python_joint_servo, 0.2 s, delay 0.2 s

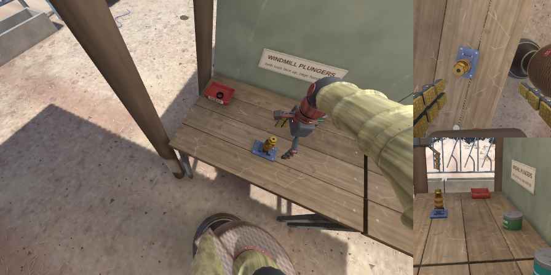R joints -33 -2 23 100 0 59 81, 438 266 1131, -1 0 -100, -74 -67 1, 131. Torso joints 243. Base. Camera 17 244 1715, 30 36 -88, 76 -65 0
arm.servo_j([-0.576, -0.041, 0.408, 1.754, 0.002, 1.022, 1.408])
arm.gripper.move(0.131)
torso.move(0.243)
base.move(0.000, 0.000, 0.000)

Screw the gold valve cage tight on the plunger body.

finish()
